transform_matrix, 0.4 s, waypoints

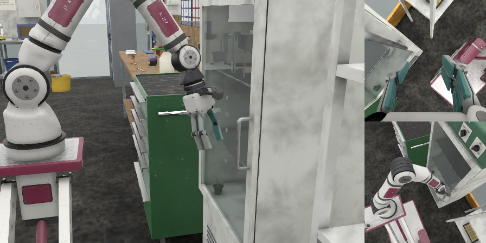R 104 -501 447, -20 -26 -94, -64 77 -8, 67. Camera -878 -195 814, 93 -21 -29, -22 -98 -1
matrix: -0.744 -0.638 -0.202 0.104 -0.586 0.766 -0.264 -0.501 0.323 -0.078 -0.943 0.447; gripper: 0.067

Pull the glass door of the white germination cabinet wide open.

matrix: -0.575 -0.777 -0.256 0.086 -0.623 0.619 -0.479 -0.513 0.531 -0.116 -0.840 0.434; gripper: 0.045
